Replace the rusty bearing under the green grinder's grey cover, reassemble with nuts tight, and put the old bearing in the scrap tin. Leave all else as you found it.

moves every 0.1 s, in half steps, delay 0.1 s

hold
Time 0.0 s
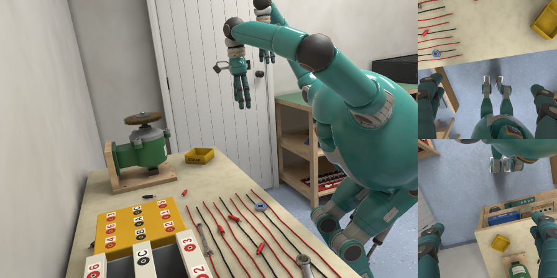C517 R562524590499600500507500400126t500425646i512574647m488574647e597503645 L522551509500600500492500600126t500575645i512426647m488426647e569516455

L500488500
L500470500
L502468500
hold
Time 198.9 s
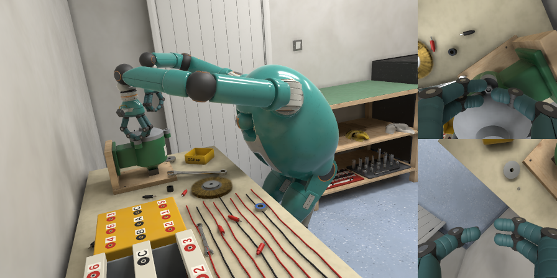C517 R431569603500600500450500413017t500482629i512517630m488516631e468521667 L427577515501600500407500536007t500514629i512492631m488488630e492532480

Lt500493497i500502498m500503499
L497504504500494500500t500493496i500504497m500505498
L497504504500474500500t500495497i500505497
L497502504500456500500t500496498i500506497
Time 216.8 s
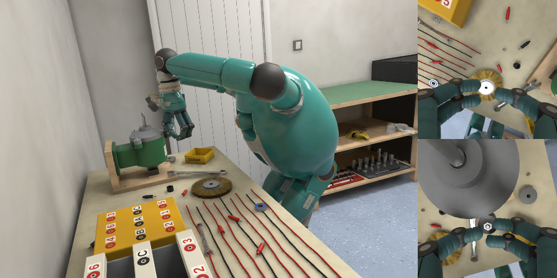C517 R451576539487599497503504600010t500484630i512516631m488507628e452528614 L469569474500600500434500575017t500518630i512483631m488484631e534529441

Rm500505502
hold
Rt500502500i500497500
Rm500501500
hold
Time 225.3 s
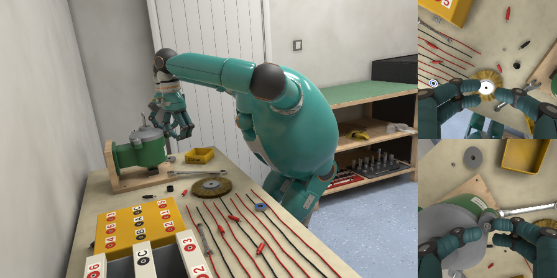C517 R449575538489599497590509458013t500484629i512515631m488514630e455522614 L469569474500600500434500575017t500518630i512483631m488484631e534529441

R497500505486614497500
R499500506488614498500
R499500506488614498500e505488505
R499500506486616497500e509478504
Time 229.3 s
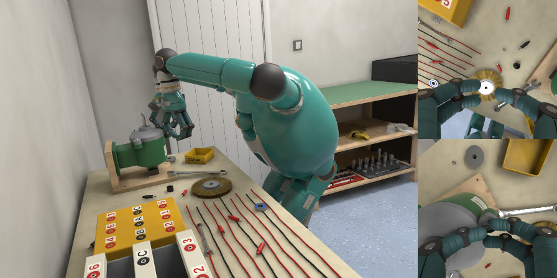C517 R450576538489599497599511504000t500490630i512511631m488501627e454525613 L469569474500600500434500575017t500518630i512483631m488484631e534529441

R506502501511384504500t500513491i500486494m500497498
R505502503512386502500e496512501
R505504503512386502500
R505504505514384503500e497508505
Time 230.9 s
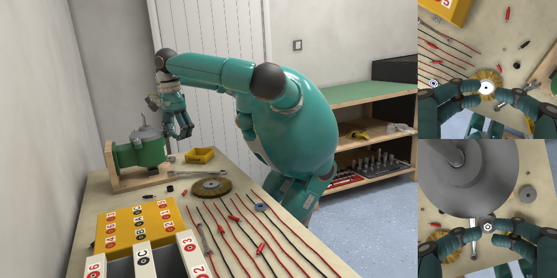C517 R451576539489599497503503600013t500484630i512515631m488514630e452529614 L469569474500600500434500575017t500518630i512483631m488484631e534529441

Rm500501501
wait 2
R498498498494548499500
R497496495488596498500e505486497
R497496495488614498500
R497496495489614496500
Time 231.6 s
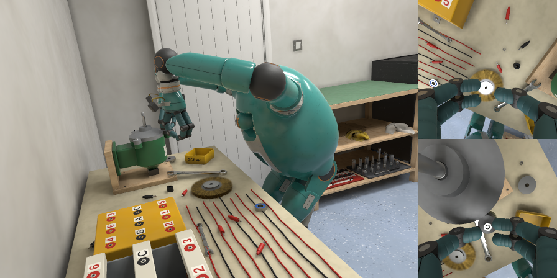C517 R451576538489599497547508588013t500484630i512515631m488514631e453527614 L469569474500600500434500575017t500518630i512483631m488484631e534529441

R495498497488616498500e506482499
R494500499488616498500
R496498499486614497500
R494500501486616497500e504490503
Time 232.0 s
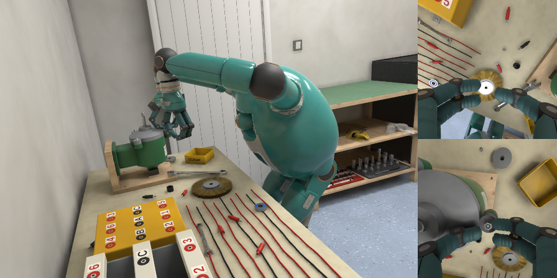C517 R450575538489599497594511531013t500484630i512515631m488514631e454525613 L469569474500600500434500575017t500518630i512483631m488484631e534529441

R493498503488616498500
R495500503489616496500e506484501
R495498503488614498500
R495500505488614498500e507482506
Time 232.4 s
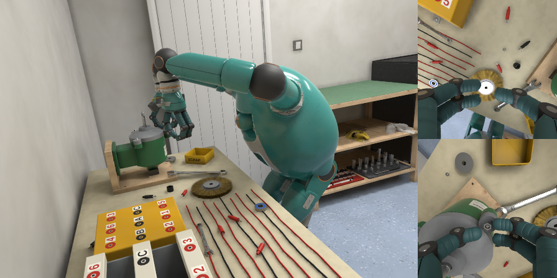C517 R449575538489599497579507439013t500484630i512515631m488514631e455521614 L469569474500600500434500575017t500518630i512483631m488484631e534529441

R499502506486616497500
R499500506486616497500
R501500506488616498500e507482506
R501500506489616496500
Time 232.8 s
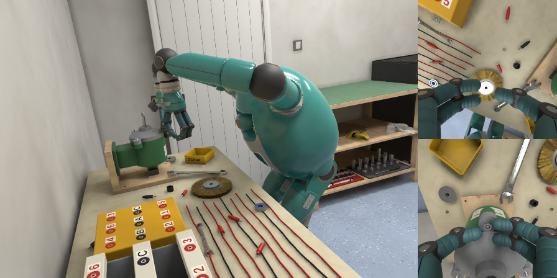C517 R448575539489599497504497400013t500484630i512515631m488514631e456518616 L469569474500600500434500575017t500518630i512483631m488484631e534529441

R503500505488616498500e509480506
R503502505488614498500
R505500503488614498500e511478504
R505500503488616498500
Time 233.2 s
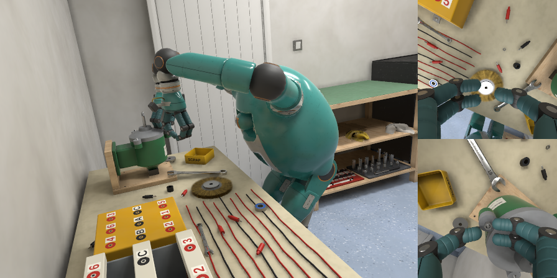C517 R449575540489599497427490432013t500484630i512515631m488514631e458513616 L469569474500600500434500575017t500518630i512483631m488484631e534529441

R506500501488616498500e513478499
R504504501488616498500
R506504499488614498500e515476495
R504504499488606498500t500505500i500496500m500496500
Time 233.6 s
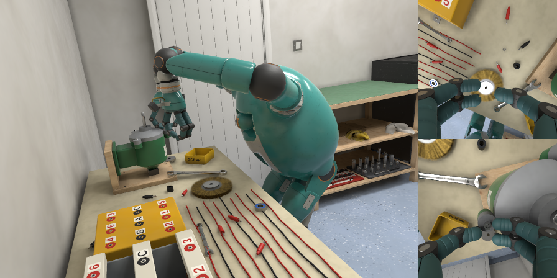C517 R450576541490599497401490513013t500484630i512515631m488514631e461509616 L469569474500600500434500575017t500518630i512483631m488484631e534529441

R504502499492568498500i500495500m500495500
Rt500505500i500495500m500495500
R500500500500504500500t500504500i500495500m500495500
Rt500504500i500500499m500495500
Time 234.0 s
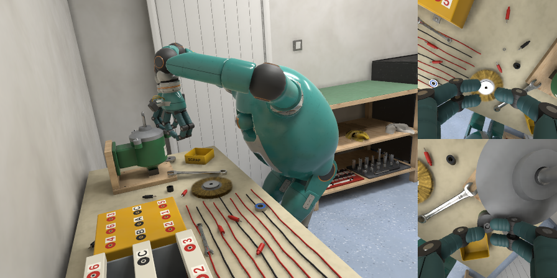C517 R451576541490599497414493551004t500489630i512511631m488510631e462507616 L469569474500600500434500575017t500518630i512483631m488484631e534529441

Rt500499500i500499499m500498500
Rt500503497i500495497m500498498
Rt500507494i500491495m500495496
R498500500500492500500
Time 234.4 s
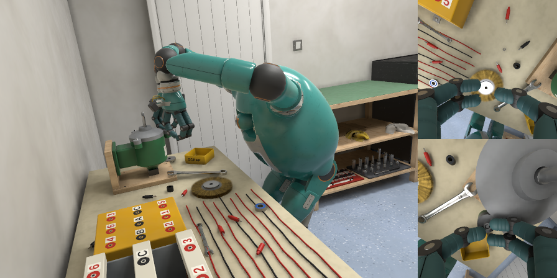C517 R451576541490599497415493551001t500490629i512511631m488506630e462507615 L469569474500600500434500575017t500518630i512483631m488484631e534529441

R498500500504452501500t500506496i500492497e496506501
R496500501510408502500m500499500
R496498499512388502500t500504498i500493498m500501501
R496500499512386500500t500505497i500493497e488520500
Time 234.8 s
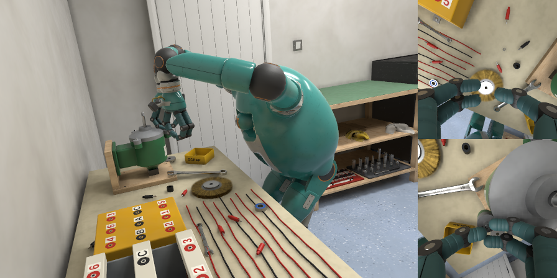C517 R450576541489599497401490508000t500490629i512510631m488502627e461509616 L469569474500600500434500575017t500518630i512483631m488484631e534529441

R496500497512384500500t500503498i500495498m500502502
R496502497512384500500t500502498m500502501
R497502495512384502500e488524500
R497500495512384502500
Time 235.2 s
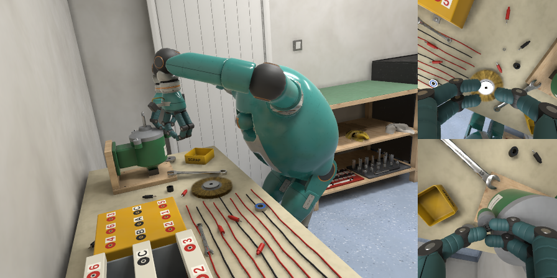C517 R449576540490599497438491422000t500490630i512510631m488504629e457515616 L469569474500600500434500575017t500518630i512483631m488484631e534529441

R499500496512384502500e493516496
R501500496512386502500
R501500494514384503500
R503500495514384503500t500503497e493518493
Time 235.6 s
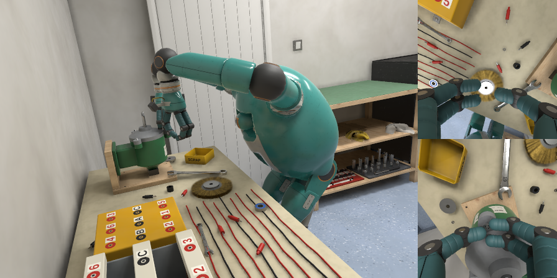C517 R448575539490599497519499402001t500490630i512510631m488505629e455519615 L469569474500600500434500575017t500518630i512483631m488484631e534529441

R503500496512384502500
R505500497512384502500t500505497m500499500e495514495
R505500497512386502500
R505500497512386502500e497510495
